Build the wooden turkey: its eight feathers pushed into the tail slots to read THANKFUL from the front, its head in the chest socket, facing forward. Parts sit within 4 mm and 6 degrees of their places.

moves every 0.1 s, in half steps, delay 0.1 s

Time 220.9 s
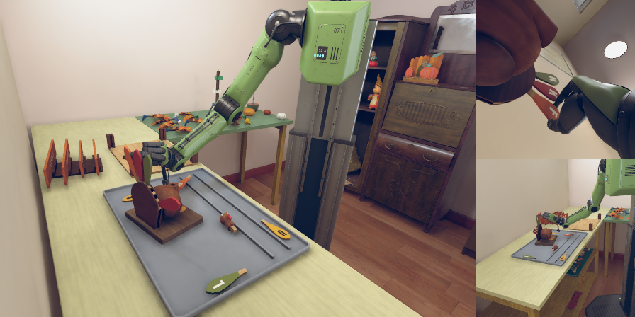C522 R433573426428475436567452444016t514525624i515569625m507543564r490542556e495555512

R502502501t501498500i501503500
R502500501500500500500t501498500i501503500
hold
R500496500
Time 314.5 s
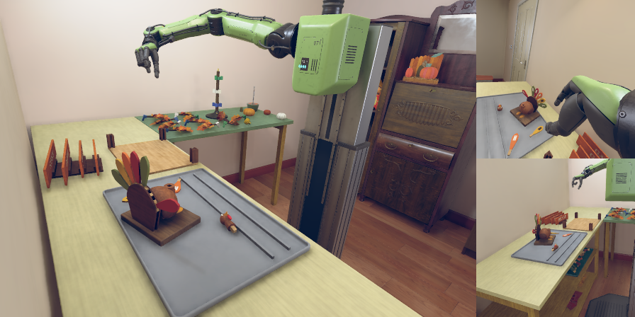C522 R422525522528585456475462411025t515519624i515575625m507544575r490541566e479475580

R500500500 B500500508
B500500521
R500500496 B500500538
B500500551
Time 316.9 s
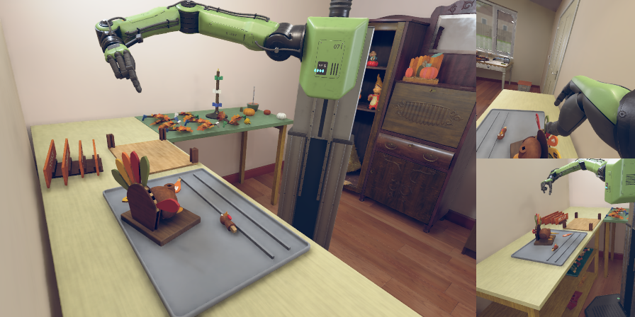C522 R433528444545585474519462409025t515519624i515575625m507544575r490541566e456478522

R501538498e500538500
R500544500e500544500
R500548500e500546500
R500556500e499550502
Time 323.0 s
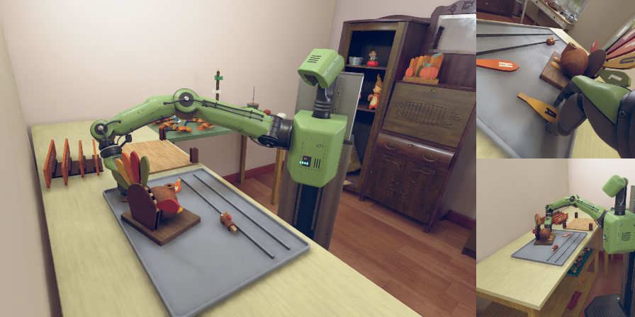C522 R418618450500600501573500432024t515520624i515574625m507544575r490541566e457549497

Rt500501500i500498500
Rt501505498i502494498m500500498r500500499
Rm500500497r500500498
R500498500t501510498i501490498m500500497r500500497
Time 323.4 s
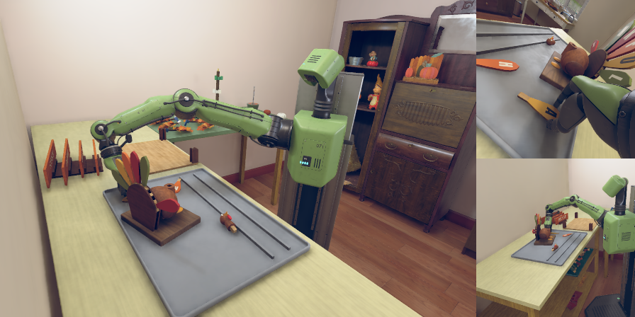C522 R418618450500600501573500432016t515525624i515569626m507544574r490541565e457549497

Rt500509499m500500497r500500497
R500498500m500500497
R500498500
R500496500
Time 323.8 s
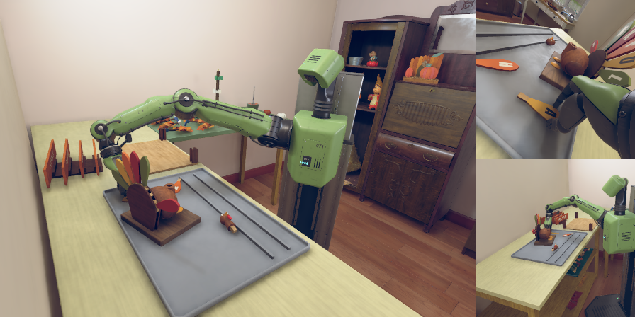C522 R418618450500600501573500432015t515526625i515568626m507544570r490541562e457549497

hold
hold
R500500500t500505499i500494499r500501499
Rt501507498i501493498m500500499
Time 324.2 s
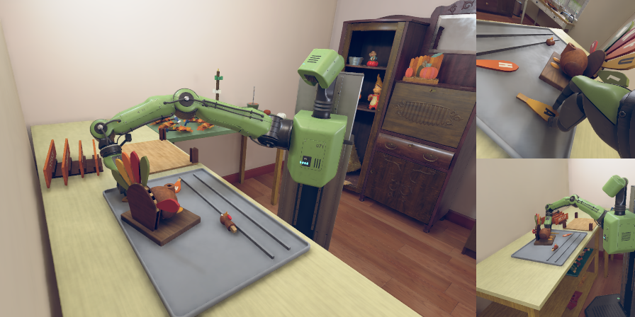C522 R418617450500600501573500432008t515531624i516563625m507544569r490541562e457549497

Rt501508498i501492498m500500498r500501498
Rt501507498i501493498m500500497r500500497
R503498499t500505499i500495499m500500497r500501497
R502486501501500498500
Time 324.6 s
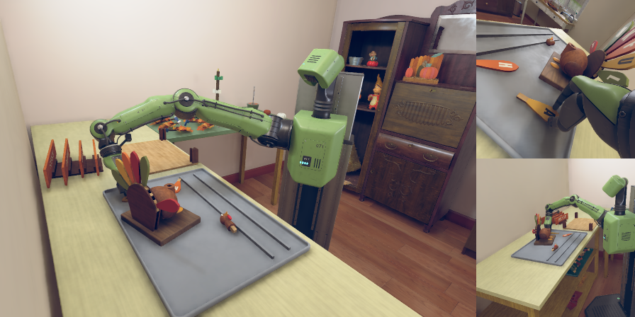C522 R418617450500600501573500432008t515531624i515563625m507544566r490542558e457549497

R502470501m500501498r500501499
R506456497497496496500i501495498e504486502
R517444489491492495500r500500499
R534432475480484496500t501506499i501495499
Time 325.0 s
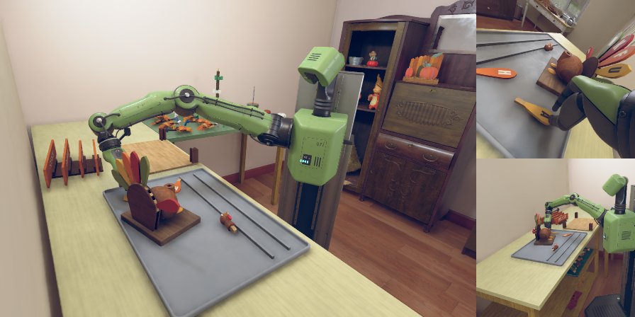C522 R420609449503600498575497434001t515535623i516558623m507545564r490543557e458546497

R547422462471478498500t499499501i499503502m499499510r500497509
R539448473479484500500t499499501i499502502
Rt500500501i500501500r500499507
Rt500499501i500501501
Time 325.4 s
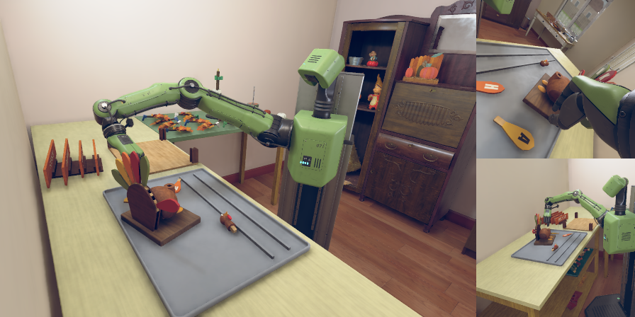C522 R427598443504599485582488444001t515536624i516559625m506544573r490540566e460540501

R498502499t500501500i500498500m500500501
R493508505517508498500t500498500i500501500
R483524516539518496500t500492500i499507500
R474542523537518495500t500485500i499515500
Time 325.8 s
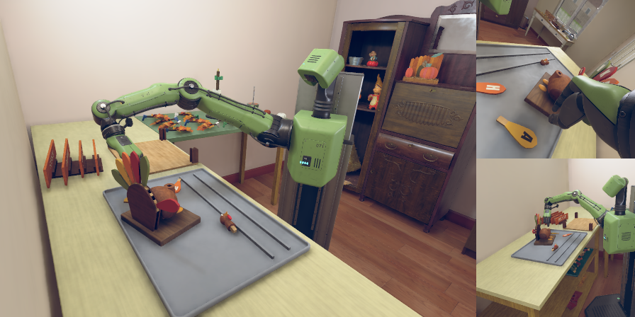C522 R425600445505600498578495437004t515533624i516560625m506544574r490540566e460541496

R476550528t500486500i499514500
R481546526504502502500
R488538518
R494526508499500502500
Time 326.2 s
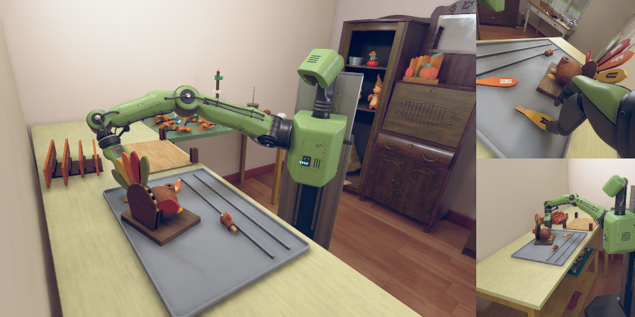C522 R421610451506600505575499434024t515520624i515574625m506544574r490540566e458547494

hold
R500502500
hold
hold
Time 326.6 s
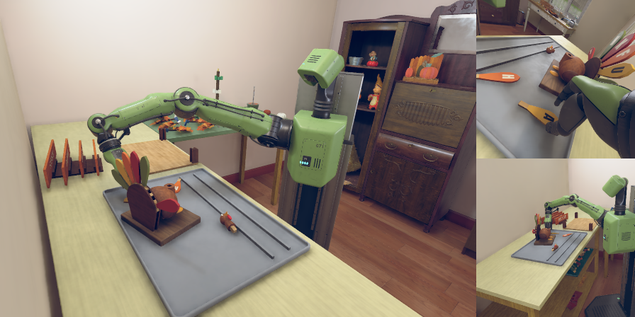C522 R420612451505600505575499434025t515519624i515574625m506544574r490540566e458547495

hold
R500510500499498502500
R500522500498496504500
R500528500498496504500
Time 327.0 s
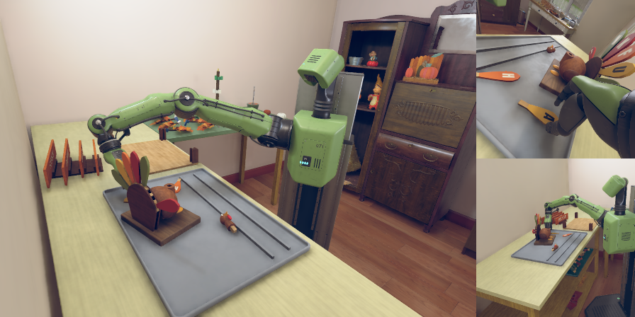C522 R420613451504600504576499435025t515519624i515574625m506544574r490540566e458548495

R501526498498498504500
R501518498
R500510500497500501500t500505500i500497500
R500506500t500513500i500489500
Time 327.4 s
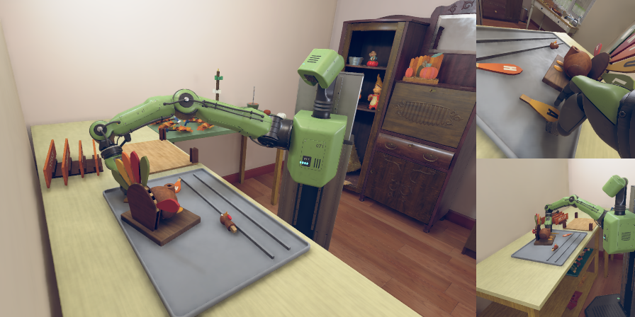C522 R420618451502600503577500436023t515520624i515574625m506544574r490540566e457549495

R500502500i500489500
R500500500500500500500t500504500i500494500
Rt501505498i501495498m500500499r500500499
R500500500m500500497r500500497
Rt501510498i501490498
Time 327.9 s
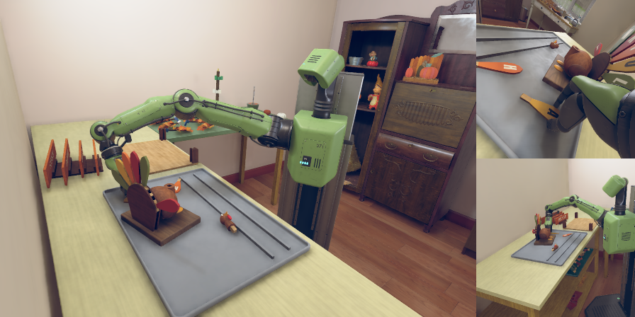C522 R420618451502600502577500436016t515525624i515569625m506544574r490540565e457549496

R500498500m500500497r500500497
R501496498m500500498r500501498
hold
R500498500
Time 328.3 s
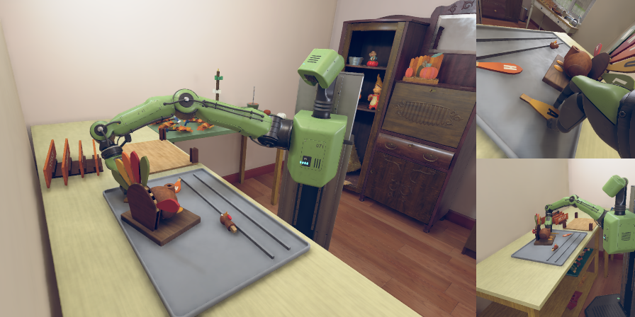C522 R420618451502600502577500436014t515527624i515568625m506544570r490541562e457549496

R500500500t500506499i501494499m500500499r500500499
Rt500507498i501493498m500500498
R500498500t500508498i501492498r500500498
Rt500509497i501491497m500500498
R500500500t501510497i502490497m500501498r500501498
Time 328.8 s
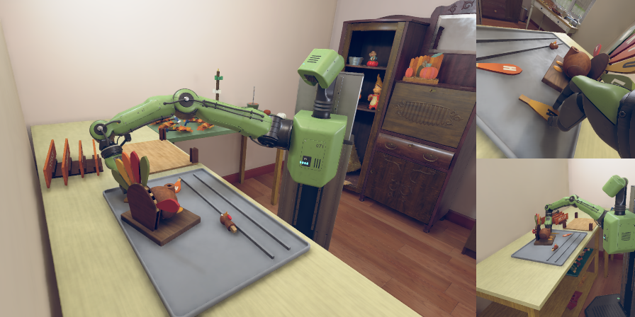C522 R420617451502600502577500436007t515531624i515564625m506544568r490541560e457549495

Rt501511497i502489497m500501498
Rt501512496i502488496m500501498r500501498
R500496500t501513496i501487496m500500498
R500492500t501514495i501486495m500500498r500501498
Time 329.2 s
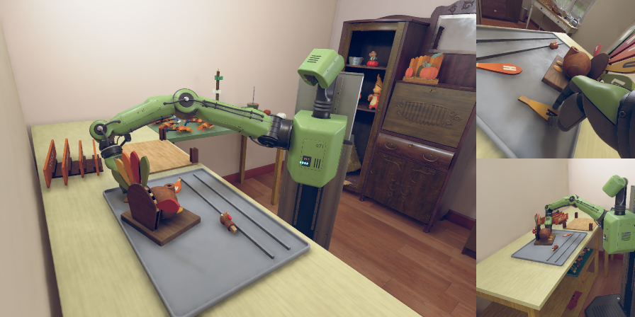C522 R420617451502600502577500436008t515531624i516564625m506545565r490542557e457549495

R500488500
R500486500501500498500
R500484500
R501486498
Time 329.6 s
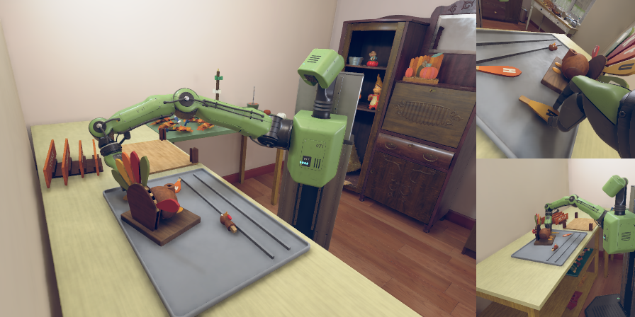C522 R420614451503600503577499436008t515531624i515564625m506545564r490543556e457548495

R501490498
hold
hold
hold
R508488493496498498500
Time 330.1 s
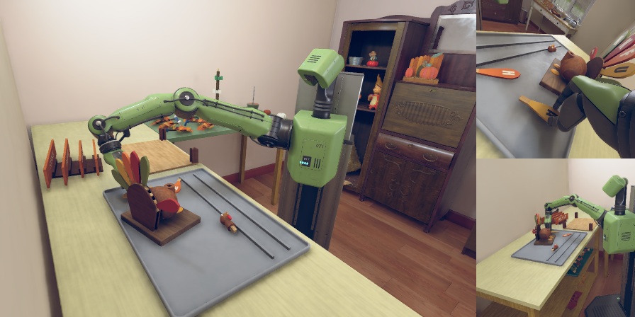C522 R420613451503600503577499436008t515531624i515564625m506545564r490543556e457548495

R517474484490494497500
R528454472483492498500
R540440462478490499500
R551426455474486502500
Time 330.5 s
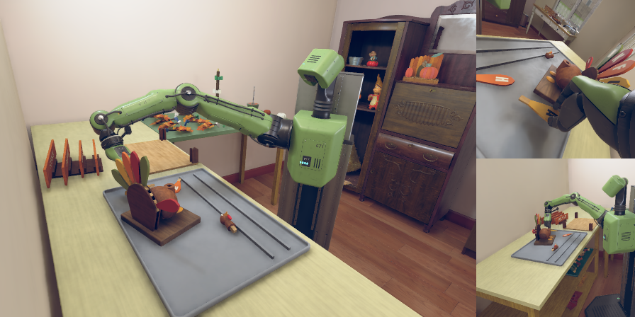C522 R426604445504600492580491441008t515531624i515564625m506545564r490543556e459542499

R559418452471484503500
R566418449471484507500
R571422447471484512500
R576430445471484516500
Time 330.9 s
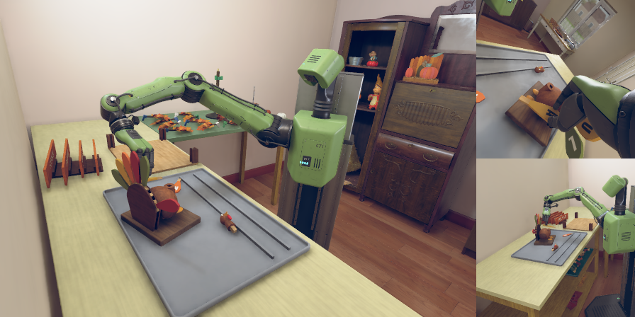C522 R437589434502597475586486452008t515531624i515564625m506545564r490543556e462534504

R584438445469484520500
R583448447469486524500
R577458448470490527500
R559472457475494525500
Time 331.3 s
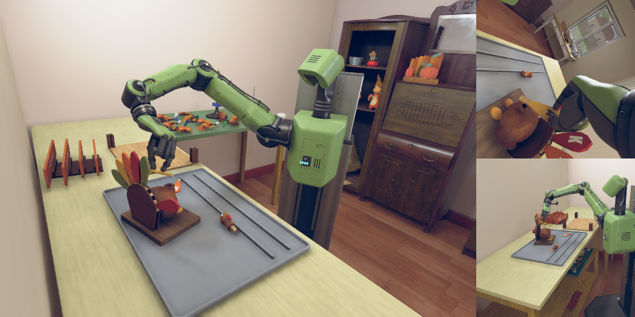C522 R456575420488587452593493465008t515531624i515564625m506545564r490543556e470522512

R541484470480496521500
R519492485487498511500
R506498497
hold
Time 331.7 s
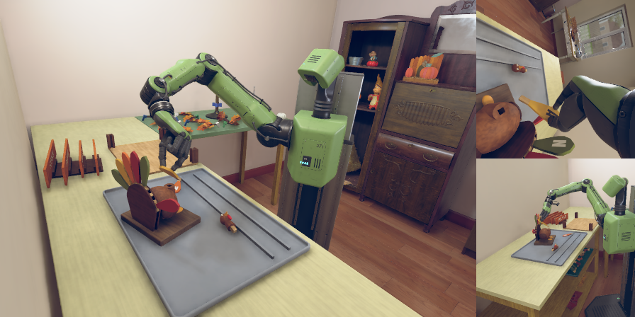C522 R461573416481580444594499467008t515531624i515564625m506545564r490543556e472519514

hold
R500498500
R500490500e501490498
R500476500e501476498
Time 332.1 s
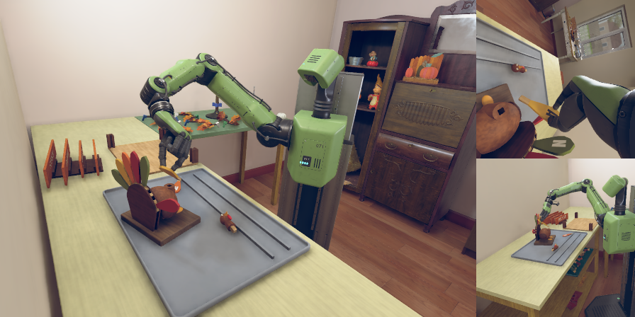C522 R461572416481580443594499467008t515531624i515564625m506545564r490543556e472519514

R500468500e499466497
R500472500e499470497
R500486500e498484499
hold
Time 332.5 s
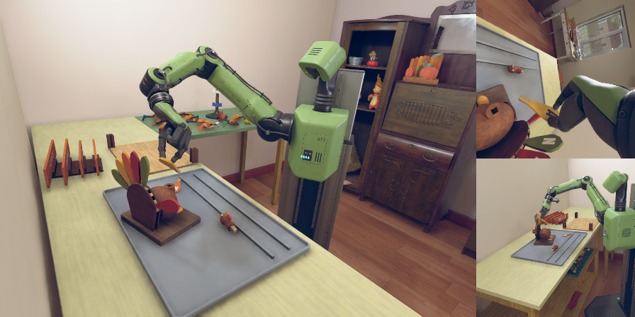C522 R461567416481580444594499467008t515531624i515564625m506545564r490543556e472513514

hold
hold
hold
R503498490494498508500
R507496479483498518500
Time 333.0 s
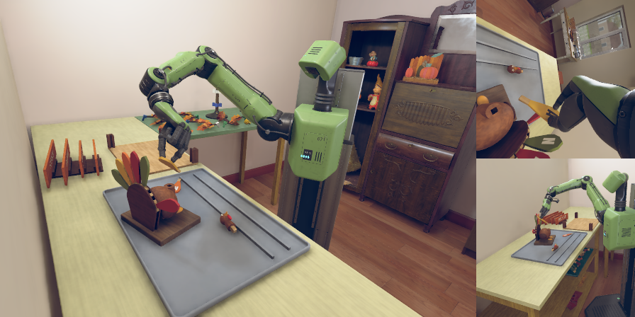C522 R461567416481580443594499467008t515531624i515564625m506545564r490543556e472513514

R512494464472500531500
R516492457463502539500
R522490458461504547500
R523490465461506552500
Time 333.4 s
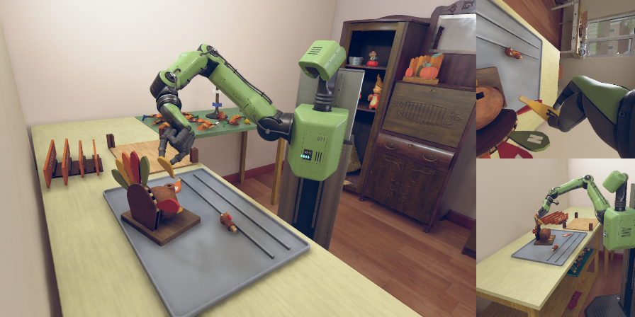C522 R463565407463559428592515465008t515531624i515564625m506545564r490543556e474511516

R522490475465510554500
R517494489467514553500
R499510497474516549500
R479526505483514541500
